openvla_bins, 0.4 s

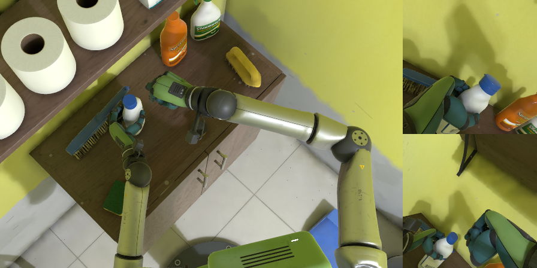R -128 -94 1232, -46 8 89, -78 -52 -35, 0, tips 22 44 80, 17 47 124, 6 43 74, -10 40 66, -22 38 59. L -211 -72 1409, 31 -73 61, 94 34 -7, 42, tips 15 -17 124, 21 -73 125, 4 -74 125, -13 -74 121, -28 -71 110. Camera 1451, 4 -31 -95

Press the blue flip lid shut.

139 132 123 128 128 128 0 128 128 128 128 128 128 128 128 128 128 128 128 128 128 128 128 128 128 128 128 128 71 128 129 128 128 128 128 128 128 128 128 128 128 128 128 128
